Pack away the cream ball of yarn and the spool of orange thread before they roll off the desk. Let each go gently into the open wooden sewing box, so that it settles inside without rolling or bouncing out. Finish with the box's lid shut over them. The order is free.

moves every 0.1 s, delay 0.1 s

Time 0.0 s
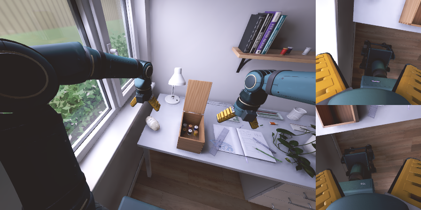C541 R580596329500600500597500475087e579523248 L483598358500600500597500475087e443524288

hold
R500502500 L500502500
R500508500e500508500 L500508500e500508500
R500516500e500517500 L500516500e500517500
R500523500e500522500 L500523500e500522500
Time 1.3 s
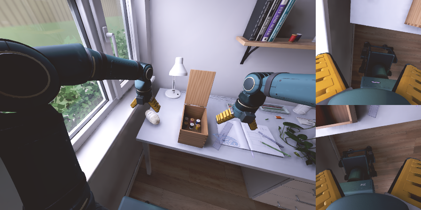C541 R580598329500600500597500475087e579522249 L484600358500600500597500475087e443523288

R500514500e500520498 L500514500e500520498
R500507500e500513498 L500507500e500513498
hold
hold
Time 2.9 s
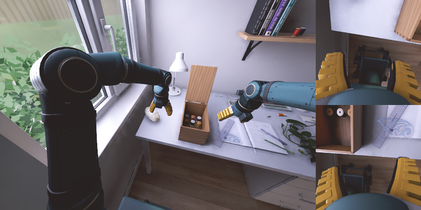C541 R590609349494597525600507497072e584529258 L506612363499600500597500475064e456530301

R521535549518487502494 L551531514500501499493
R518535549517487502500 L547529512
R516534549516488502494 L540524509501500500495
R515535550516488502500 L533520508
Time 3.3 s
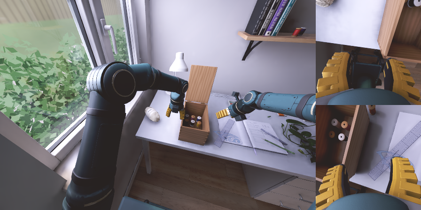C541 R597624370484588545598508518062e594542271 L526624369500600499597500474051e472540312

R514535549516489502494 L526516507500500499497
R512535550516490502500 L518511505500500499500
R510535550515491502495 L511507503
R509532544513492501500 L505503501
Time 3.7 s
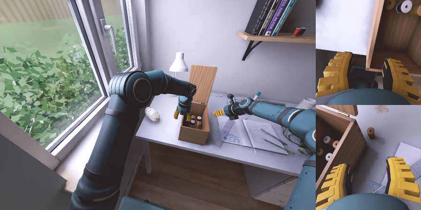C541 R603638391474576559594505535053e606564283 L536630371500600500597500474049e481547317

R507528539511493501496
R504522532509494501500
R503519526507496501500
R502513518505498501500
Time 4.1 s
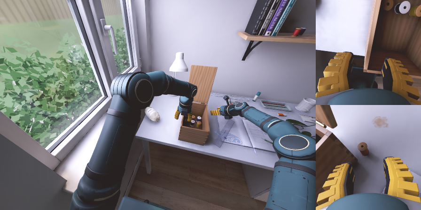C541 R606649406467567566590501544050e607589293 L537631371500600500597500474049e482548317

R501508511503499501500
R500503505502499500500
hold
hold
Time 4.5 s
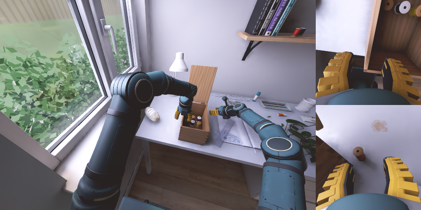C541 R606652410465564568589500546050e605598297 L537631371500600500597500474049e482548317

hold
L500503500
L500506500
L500512500
L500517500500500500493
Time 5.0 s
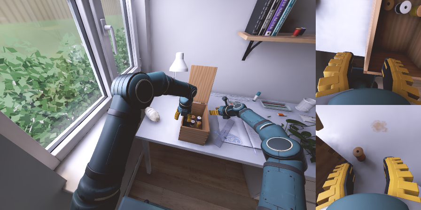C541 R606652410465564568589500546050e605598297 L537632371500600500597500474049e482548317

L500522500
L500525500500500500488
L499522500
L499518500500500500496
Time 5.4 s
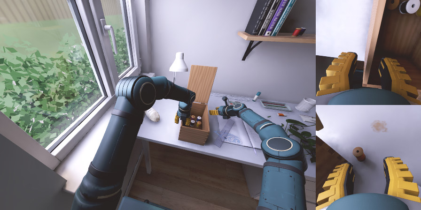C541 R606652410465564568589500546050e605598297 L537642371500600500597500474039e484551319

L500511500
L500507500
hold
hold
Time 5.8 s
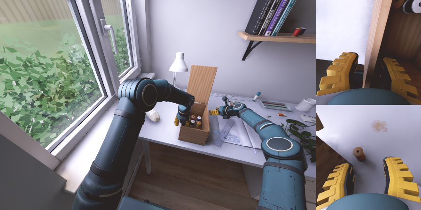C541 R606652410465564568589500546050e605598297 L537646371500600500597500474036e485554321

L500500500500500500463
hold
hold
hold
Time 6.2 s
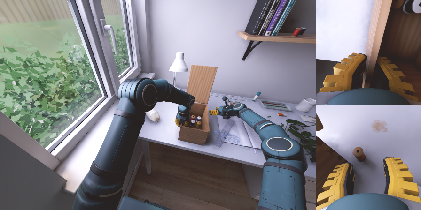C541 R606652410465564568589500546050e605598297 L537646371500600500597500474006e485554321

hold
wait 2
L499502499
hold
L498502499
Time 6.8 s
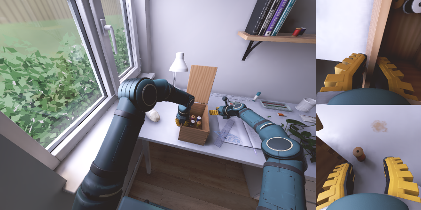C541 R606652410465564568589500546050e605598297 L537646371500600500597500474005e485553321

L497502498
L496502497
L496502496
L496502496
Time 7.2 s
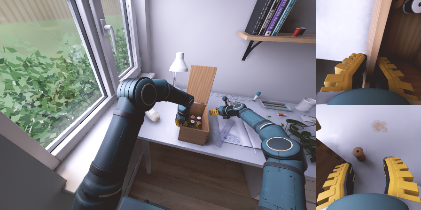C541 R606652410465564568589500546050e605598297 L536646371500600500597500474005e484553321

L495502496
L493502495
L493502495
L493502495
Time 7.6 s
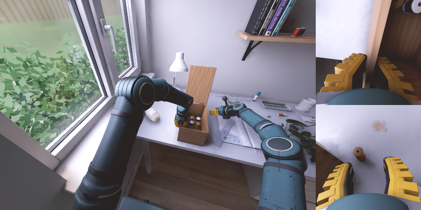C541 R606652410465564568589500546050e605598297 L534646369500600500597500474005e483552320

L493502496
L493502496
L494502496
L494502496
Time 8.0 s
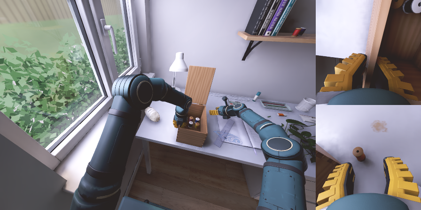C541 R606652410465564568589500546050e605598297 L533646368500600500597500474005e482550319

L495502496
L495502496
L496502497
hold
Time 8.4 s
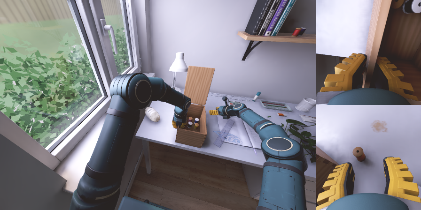C541 R606652410465564568589500546050e605598297 L531646367500600500597500474005e481549319

L497502498
L497502498
L496502498
L497502498
L497502498
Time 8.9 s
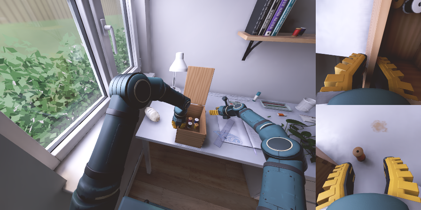C541 R606652410465564568589500546050e605598297 L531646367500600500597500474005e480549318

hold
hold
L500500500500500500500
hold
hold
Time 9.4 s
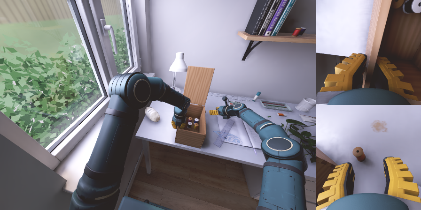C541 R606652410465564568589500546050e605598297 L530646366500600500597500474005e480548318

hold
R498502501 L500500500500500500533
R495504502500500500497
R491508503
R487511504500499500500
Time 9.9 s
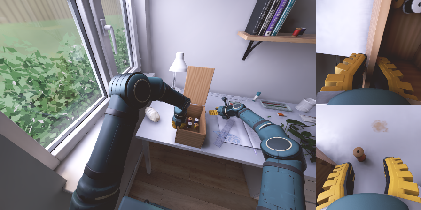C541 R605653410465564568589500546050e605599298 L530646366500600500597500474005e480548318

R483515506
R483516509500499500500 L500500500500500500515
R485517511500499500495 L499495499
R487517513500499500494 L499489499
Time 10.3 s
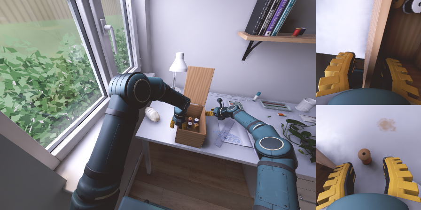C541 R599658413464564568588500547049e601602300 L530646366500600500597500474045e480548318

R490514513500500500500 L499479499
R493511511 L500472500
R496508507 L500469500
R497505504 L500475500
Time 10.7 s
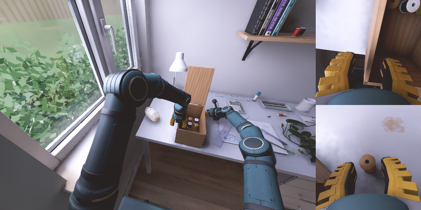C541 R595665418463564567588500548044e593611306 L530638366501600500597500474045e478545316

R499502503 L500485500
hold
hold
R500500500500500500466 L500500500
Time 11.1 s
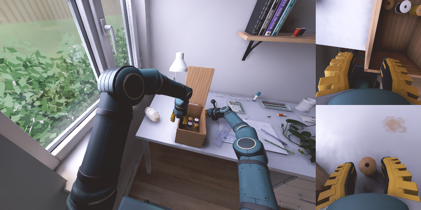C541 R594666419464564567588500547044e591613307 L530631366500600500597500474045e477542313

hold
R500500500
hold
hold
hold
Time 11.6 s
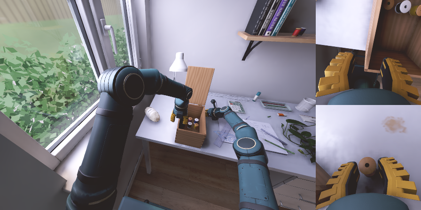C541 R594666419464564567588500547026e591613307 L530631366500600500597500474045e477542314

hold
hold
hold
hold
R501497500 L497500504499498500500
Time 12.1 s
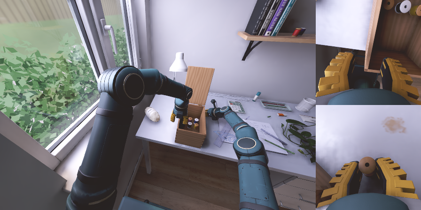C541 R594666419464564567588500547024e591613307 L530631366500600500597500474045e477542314

R502492499 L493501508499495500505
R505482498500501500500 L486502516499491500500
R507475496499502499500 L480502523498488499512
R510466490497506499500 L473504532497483499500
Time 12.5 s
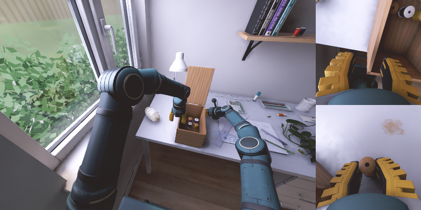C541 R594662419464564567588500547024e593610306 L527631369500600499598500481045e476543315

R511461483494509499500 L467507538497479499515
R513455476492513498500 L463509542496476499500
R512452472491516497500 L459510545496475498507
R510451470490518497500 L458513546495475498500
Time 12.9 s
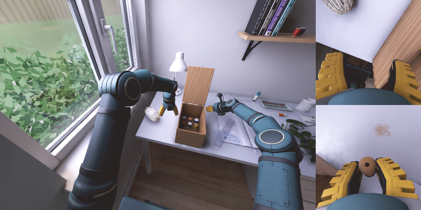C540 R599646412474570567593501536024e599588300 L514633385503600495600498509068e472550322

R505452469491519497500 L459515544495475499506
R488460471494518498500 L465515538495478500500
R471466473498518498500 L467515535496480500504
R455483482502514499500 L474512527497485499500
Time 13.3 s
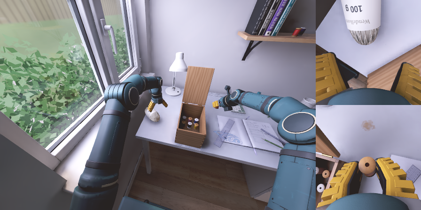C541 R600627399494577563600500510024e592558291 L497639403507599489590499544082e468565332

R447497490505510499500 L480510521498488500500
R443508496507506500500 L488507515498492500500
R444509498508505500500 L492505509499495500500
R450509498508504499500
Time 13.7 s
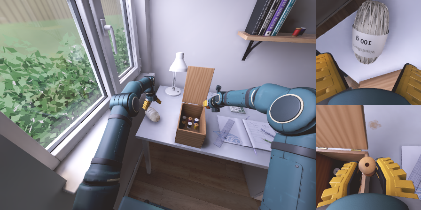C541 R580624394505573568600499494024e571543289 L488643412510598486580500560086e467579337

R456509498507503499500
R469510499505502500500
R479511500504502500500
R488510500
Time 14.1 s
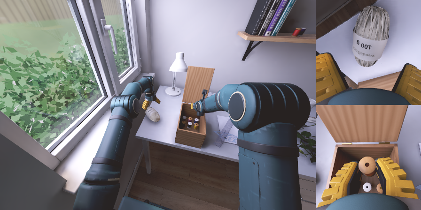C541 R562628393509566575599500489024e550541292 L487644413511598486579500561086e467581338

R493509499
R499505500 L500500500
hold
hold
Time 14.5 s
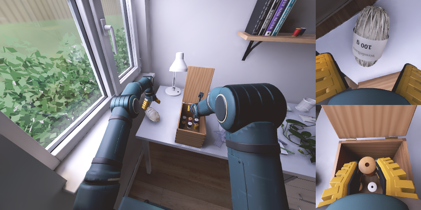C541 R559631393510565576599500488024e544543294 L487644413510598486579500561086e467581338

R500500500
L500500500
R501503501
R500506502
R501512504499500500500
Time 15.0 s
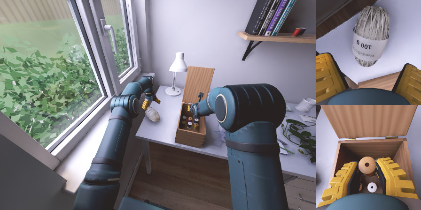C541 R559632393509565576599500488024e545543294 L487644413510598486579500561086e467581338

R502518506498500500500
R502525507498500501500
R502529507498500501500
R501529504
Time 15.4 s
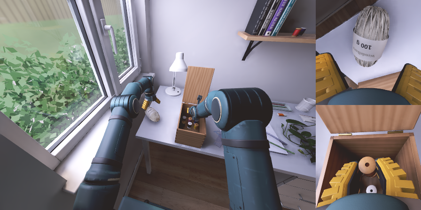C541 R559641396509566574599500488024e545548298 L487644413510598486579500561086e467580338

R501525501
R500520499
R500514500
R500510500
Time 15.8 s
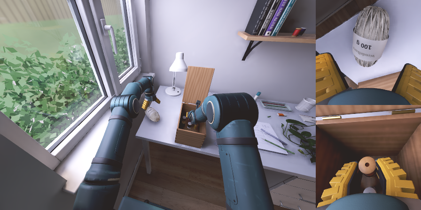C541 R560650396509567574599500488024e546555303 L487644413510598486579500561086e467581338

R500507500500500500516
R500504500
hold
hold
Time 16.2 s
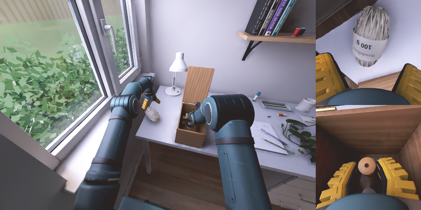C541 R560653396509567574599500488038e545557305 L487644413510598486579500561086e467581338

hold
hold
R500495500 L500503500
R500490500 L500508500
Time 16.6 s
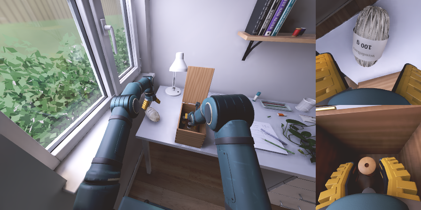C541 R560653396509567574599500488038e545557305 L487644413510598486579500561086e467581338

R500481500 L500515500
R500473500 L500521500
R501464500500501500500 L500526500500501500500
R505457499500502502500 L500529500
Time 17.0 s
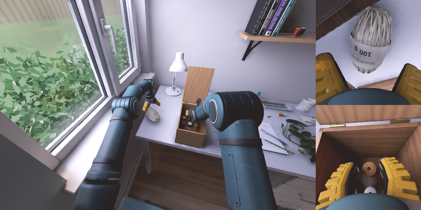C541 R560644396509567574599500488038e546553302 L487651413510598486579500561086e467583339

R519458496501506506500 L500527499
R535463493503511511504 L501521500
R545467491504515515500 L501514500
R548468491504517517506 L500508500500500500460
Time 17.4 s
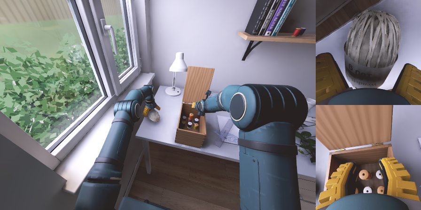C541 R569627394510566574597512477038e553543294 L488661413510598486580500560086e467589340

R550469490504517518500 L499504500500500500460
R549469490504517517500 L500502500500500500460
R544473491503515515500
R537477493503513513500
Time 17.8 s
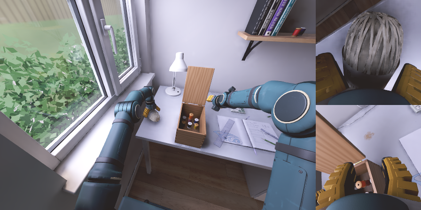C541 R590614390512565575582536456046e569538284 L487663413510598486580500560080e467590340

R530482494502510511500 L500500500500500500473
R524485495502508508503 L500500500
R516490497501505505500
R510494499501503503500
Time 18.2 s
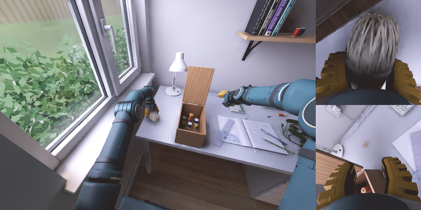C540 R601607388513564575569548446046e577536279 L487662413510598486580500560062e467590340

hold
R501500500
R499500500500500500500 L500501500
hold
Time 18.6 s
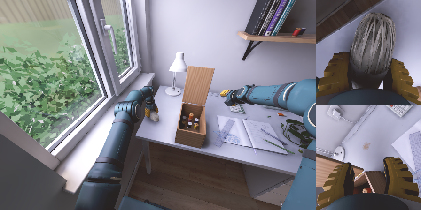C541 R603606388513564576567550446050e578536278 L487662413510598486580500560054e467590340

R500501500
hold
L500501500500500500490
hold
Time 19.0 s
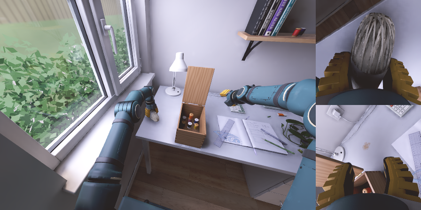C541 R603606388513564576567550446050e578536278 L487662413510598486580500560052e467590340

hold
L500496500
L500491500
L502481499
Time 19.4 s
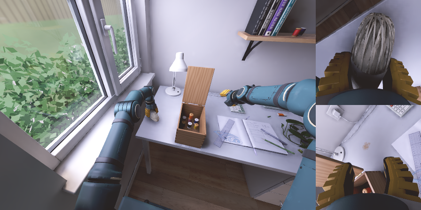C541 R603606387513564576567550446050e578536277 L487662413510598486580500560051e467590340

L504473497500500500504
L511464493
L519461488
L529461481
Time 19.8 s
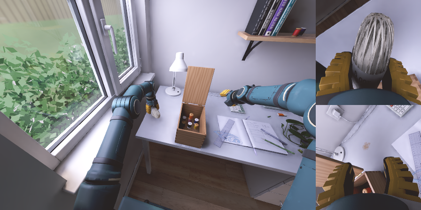C541 R603606387513564576567550446050e578536277 L491650411510599486580500560050e467582338

L535463476500500499500
L539465473
L541466472
L542470471
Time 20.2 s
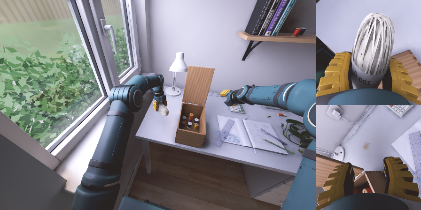C541 R603606388513564576567550446050e578536278 L505635401511598487580499560050e472566331

L544473470
L544479469
L547484467
L548490467e517488487
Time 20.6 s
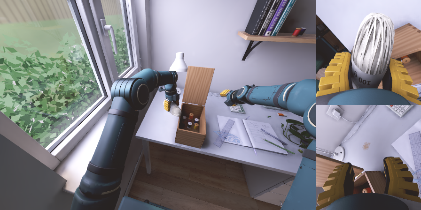C541 R603606388513564576567550445050e578536278 L524624388511598487580499561050e478555324

L545495469
L542500471499500500500
R500500500 L536502474
L528503479
